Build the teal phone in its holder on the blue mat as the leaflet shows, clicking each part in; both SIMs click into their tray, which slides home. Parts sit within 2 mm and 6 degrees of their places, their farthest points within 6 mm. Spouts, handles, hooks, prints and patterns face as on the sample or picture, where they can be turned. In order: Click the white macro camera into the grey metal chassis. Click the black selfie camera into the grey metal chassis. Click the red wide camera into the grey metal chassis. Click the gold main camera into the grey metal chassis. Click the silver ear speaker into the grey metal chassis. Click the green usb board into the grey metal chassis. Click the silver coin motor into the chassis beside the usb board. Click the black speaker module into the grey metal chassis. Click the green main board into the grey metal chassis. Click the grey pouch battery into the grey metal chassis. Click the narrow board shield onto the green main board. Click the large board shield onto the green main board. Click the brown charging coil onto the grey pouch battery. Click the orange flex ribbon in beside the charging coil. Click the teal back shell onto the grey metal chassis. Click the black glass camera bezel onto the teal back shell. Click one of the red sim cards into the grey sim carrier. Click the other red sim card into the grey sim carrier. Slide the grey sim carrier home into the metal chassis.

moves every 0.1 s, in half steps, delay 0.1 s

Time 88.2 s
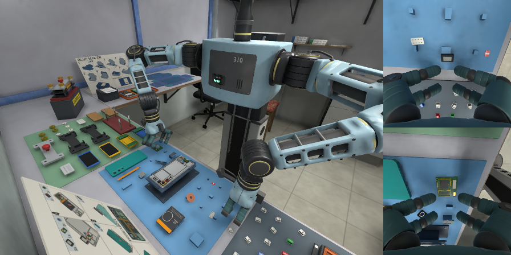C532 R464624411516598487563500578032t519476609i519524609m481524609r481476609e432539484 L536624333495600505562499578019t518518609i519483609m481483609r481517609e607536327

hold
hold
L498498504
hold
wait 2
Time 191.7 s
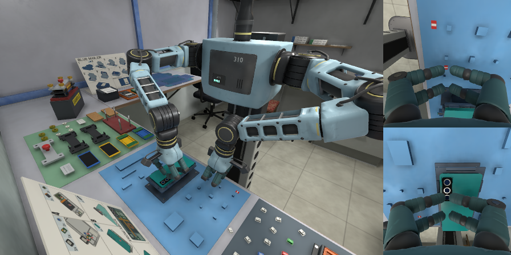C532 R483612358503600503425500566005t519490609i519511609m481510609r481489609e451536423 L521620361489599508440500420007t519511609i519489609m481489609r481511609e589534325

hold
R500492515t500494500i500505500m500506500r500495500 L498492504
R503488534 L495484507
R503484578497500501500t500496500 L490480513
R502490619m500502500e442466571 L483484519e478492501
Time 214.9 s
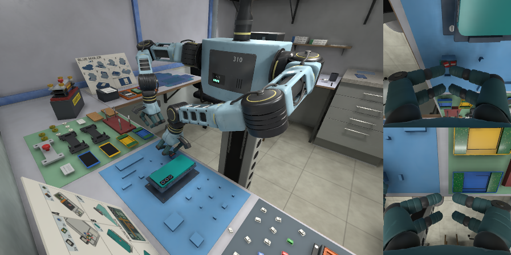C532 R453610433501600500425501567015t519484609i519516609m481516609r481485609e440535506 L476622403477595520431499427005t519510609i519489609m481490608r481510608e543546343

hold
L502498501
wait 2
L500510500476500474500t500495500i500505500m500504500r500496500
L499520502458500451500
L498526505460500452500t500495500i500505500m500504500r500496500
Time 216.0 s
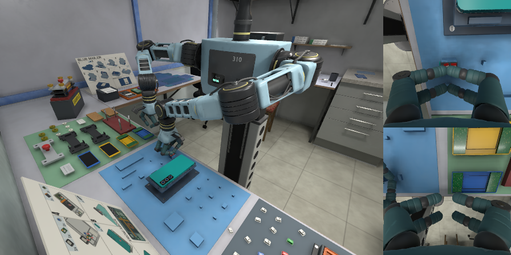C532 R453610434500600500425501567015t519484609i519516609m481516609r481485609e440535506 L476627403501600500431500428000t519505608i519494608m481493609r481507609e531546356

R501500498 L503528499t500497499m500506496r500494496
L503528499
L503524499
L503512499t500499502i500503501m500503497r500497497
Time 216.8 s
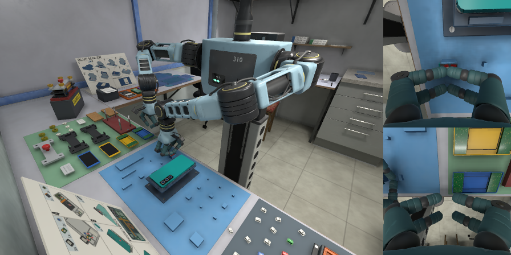C532 R453611433501600500425501567015t519484609i519516609m481516609r481485609e440535506 L476627403501600499431500428000t519508607i519492607m481491609r481509609e531546357

L504486500t500504503
L504488500m500499500
L502490501t500500499
L502492501t500499500
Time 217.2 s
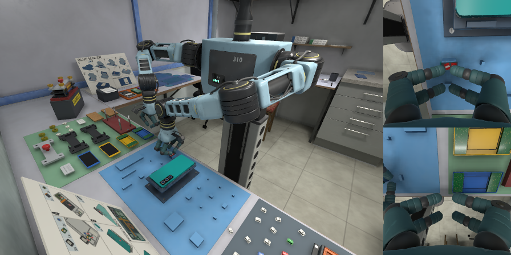C532 R453610433500600500425501567015t519484609i519516609m481516609r481485609e440535506 L476625403501600500431500428006t519511610i519489609m481490609r481511609e531545356

L502492501t500499500
hold
hold
L503496499
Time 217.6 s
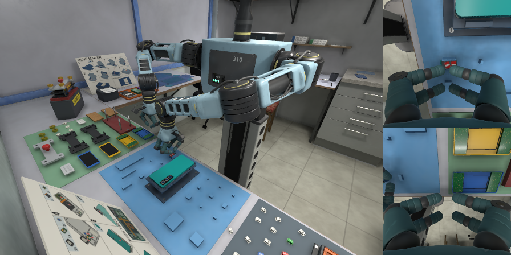C532 R453610433501600500425501567015t519484609i519516609m481516609r481485609e440535506 L476624403501600500431500428005t519511609i519489609m481489609r481511609e531544356

hold
hold
hold
L502494501
L504488500t500506500i500494500m500494500r500506500
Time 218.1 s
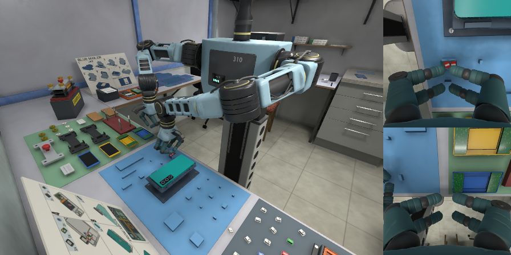C532 R453610433501600500425501567015t519484609i519516609m481516609r481485609e440535506 L476624402501600500431500428005t519511609i519489609m481489609r481511609e531544355

L505474498t500507500i500493500m500493500r500507500
L509462491r500506500
L518452475500502500500
R504498500 L529448454
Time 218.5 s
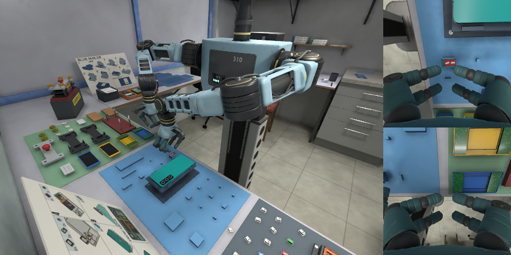C532 R453610433501600500425501567015t519484609i519516609m481516609r481485609e440535506 L477619401500600500431500428018t519517610i519483609m481483609r481517609e532541353

R512498492 L546452426500504500500
R524500480 L560460400500506500500
R553502455500498500500 L570474380500508500500
R579508430 L580486369501510498500
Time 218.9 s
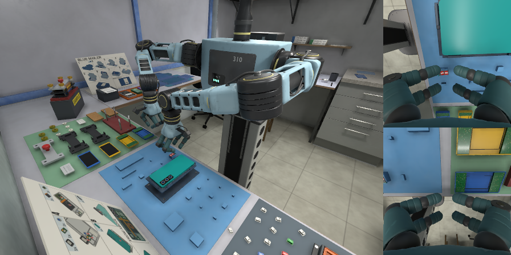C532 R456611431500600500425500567015t519484609i519516609m481516609r481485609e438534501 L485612387500600500429500430019t519517610i519482609m481482609r481518609e543536341

R601520409500496500500 L582496364501510498500
R613534399 L586500361501510498500e615482437
R617542399498496499500 L586500361501508498500
R612544405497496501500 L584500364500508500500
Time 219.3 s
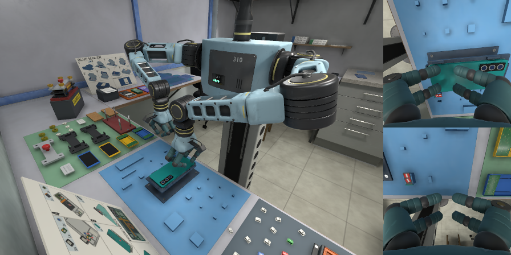C532 R470614417500600501424499565015t519484609i519516609m481516609r481485609e432533481 L496611368500600501426500433019t519518610i519482609m481482609r481518609e557534332

R590536426 L582500368500508500500
R563526451 L577500376498508499500
R534518473 L566500396499508497500
R513512490 L551500420
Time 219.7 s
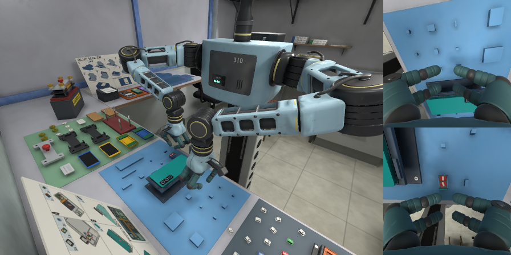C532 R484620405499600500423499564015t519484609i519516609m481516609r481485609e433538455 L510611344500600501422500437019t519518610i519482609m481482609r481518609e580532325

R503508499 L532500447
R499506502 L518500469
hold
hold
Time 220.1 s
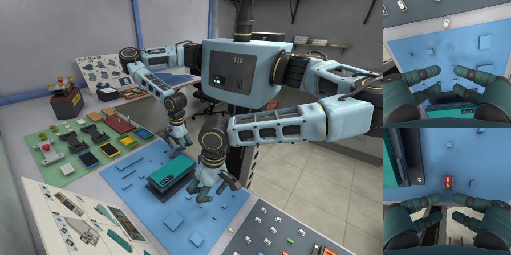C532 R485622404500600500423500564015t519484609i519516609m481516609r481485609e434539454 L514611337501600501421501438019t519518610i519482609m481482609r481518609e586533325

hold
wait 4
R500500504 L500498504
hold
hold
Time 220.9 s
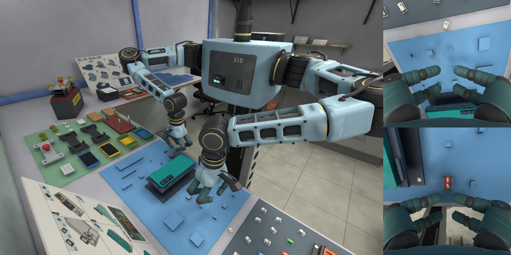C532 R484622405500600500423500564015t519484609i519516609m481516609r481485609e434539454 L514611337501600501422501438019t519518610i519482609m481482609r481518609e586532325

hold
hold
R498498499t500505500i500495500m500495500r500505500
R496500498501500498500
R493506495t500505500i500495500m500495500r500505500
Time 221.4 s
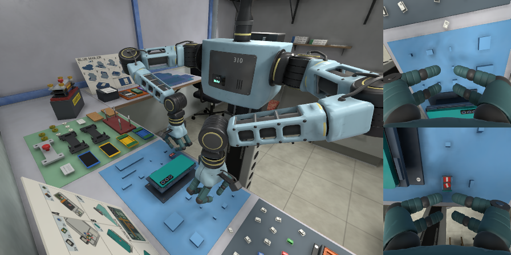C532 R484622405500600500423500564010t519487609i519513609m481514609r481487609e434539455 L514611337501600501422501438019t519518610i519482609m481482609r481518609e586532325

R492512494t500505500i500495500m500495500r500505500e503498493
R492516494t500505500i500495500m500495500r500505500e504500491
R493514495502498501500t500505500i500495500m500495500r500505500e501500492
R497512497t500501499i500499499m500499499r500501499
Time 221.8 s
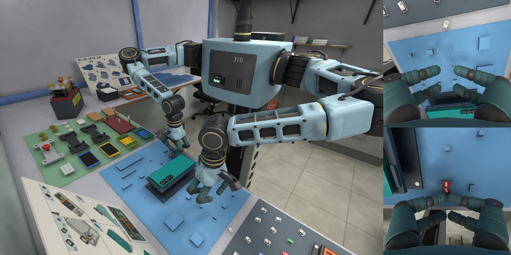C532 R483624403500600500423500564000t519494610i519507609m481507609r481493609e434539454 L514611337501600501422501438019t519518610i519482609m481482609r481518609e585532325

R500508500t500503498i500496498m500496498r500504498
R502504501500500500500t500502498i500497498m500497498r500503498
R501504503
R501510503
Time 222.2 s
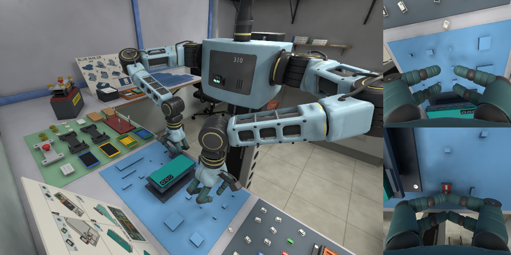C532 R483625403500600501423500564000t519494609i519507609m481507609r481494609e434539453 L514611337501600501422501438019t519518610i519482609m481482609r481518609e586532325

R501520503t500502499
R501526503
R501528503
R499530502t500502499i500495498m500495497r500504497
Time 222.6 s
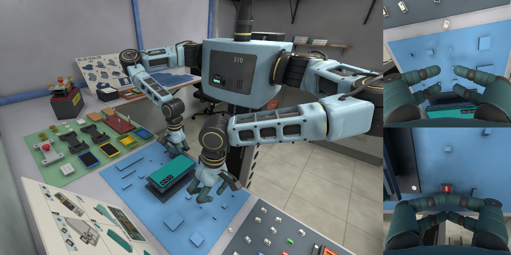C532 R483627403500600500423500564000t519495607i519507607m481507609r481494609e434541453 L514611337501600501422501438019t519518610i519482609m481482609r481518609e586532325

R498532504t500503499i500494498m500494495r500506495
R498530504t500503501r500506496
R498526504m500494496
R498514504t500500504i500497503m500497498r500503498
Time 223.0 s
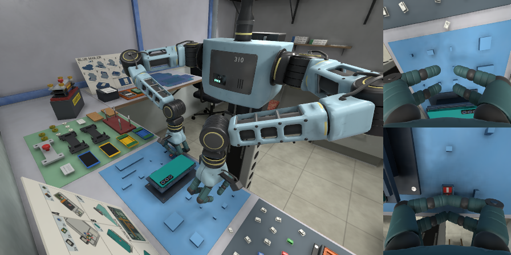C532 R483628403499600499423500563000t519496603i519506603m481506608r481494608e434541453 L515611337500600501422501438019t519518610i519482609m481482609r481518609e585532325

R498502505t500496505i500501505m500501500r500499500
R498494505t500494506i500504506m500504501r500496501
R498488504t500494505m500504500r500496500
R499488502i500504504m500503500r500497500
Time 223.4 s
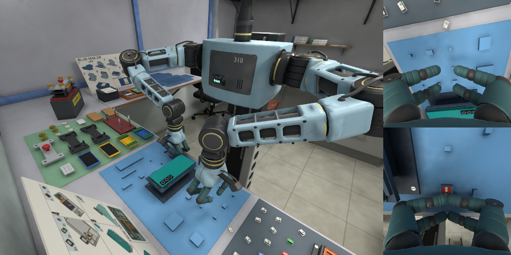C532 R483627403500600500423500564000t519493606i519507606m481508609r481492609e434541453 L514612337501600501422501438019t519518610i519482609m481482609r481518609e585533325

R502486501t500496503
R502482501t500497502
R502480501t500499500
R501482503
